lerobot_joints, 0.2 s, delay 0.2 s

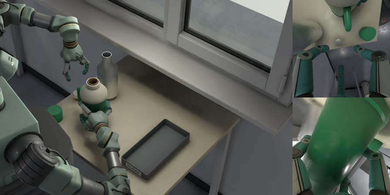R joints 38 18 -69 98 -114 21 55, 445 176 96, 22 96 -18, -97 22 -1, 102, tips 0 -83 143, 30 37 148, -31 34 147. L joints 106 58 -111 108 -113 97 -130, 464 328 180, 0 0 -100, -85 -52 0, 71, tips 0 44 147, 38 -22 147, -38 -22 147. Torso joints 284. Base. Camera -228 -1083 1509, 44 57 -69, 80 -59 3
{"right_j1.pos": 38.0, "right_j2.pos": 18.0, "right_j3.pos": -69.2, "right_j4.pos": 98.1, "right_j5.pos": -114.4, "right_j6.pos": 20.7, "right_j7.pos": 54.7, "right_grip.pos": 72, "right_thumb_x.pos": 0.0, "right_thumb_y.pos": -83.4, "right_thumb_z.pos": 142.8, "right_index_x.pos": 30.4, "right_index_y.pos": 36.5, "right_index_z.pos": 147.8, "right_middle_x.pos": -31.2, "right_middle_y.pos": 34.1, "right_middle_z.pos": 146.5, "left_j1.pos": 106.1, "left_j2.pos": 57.8, "left_j3.pos": -110.6, "left_j4.pos": 107.5, "left_j5.pos": -113.5, "left_j6.pos": 96.7, "left_j7.pos": -130.3, "left_grip.pos": 50, "left_thumb_x.pos": 0.0, "left_thumb_y.pos": 43.6, "left_thumb_z.pos": 146.7, "left_index_x.pos": 37.8, "left_index_y.pos": -21.7, "left_index_z.pos": 146.5, "left_middle_x.pos": -37.8, "left_middle_y.pos": -22.0, "left_middle_z.pos": 146.6, "t1.pos": 284.3, "forward.pos": 0.0, "left.pos": 0.0, "turn_left.pos": 0.0}

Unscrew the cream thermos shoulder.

{"right_j1.pos": 37.7, "right_j2.pos": 17.9, "right_j3.pos": -69.5, "right_j4.pos": 97.8, "right_j5.pos": -113.4, "right_j6.pos": 20.1, "right_j7.pos": 54.2, "right_grip.pos": 61, "right_thumb_x.pos": -3.0, "right_thumb_y.pos": -30.2, "right_thumb_z.pos": 147.8, "right_index_x.pos": 29.4, "right_index_y.pos": -7.5, "right_index_z.pos": 141.8, "right_middle_x.pos": -10.3, "right_middle_y.pos": -11.9, "right_middle_z.pos": 131.5, "left_j1.pos": 116.2, "left_j2.pos": 51.7, "left_j3.pos": -105.9, "left_j4.pos": 113.9, "left_j5.pos": -107.3, "left_j6.pos": 107.0, "left_j7.pos": -131.8, "left_grip.pos": 50, "left_thumb_x.pos": 0.0, "left_thumb_y.pos": 43.7, "left_thumb_z.pos": 146.7, "left_index_x.pos": 38.0, "left_index_y.pos": -21.9, "left_index_z.pos": 146.5, "left_middle_x.pos": -38.0, "left_middle_y.pos": -22.1, "left_middle_z.pos": 146.5, "t1.pos": 284.2, "forward.pos": -0.2, "left.pos": 0.0, "turn_left.pos": 0.0}
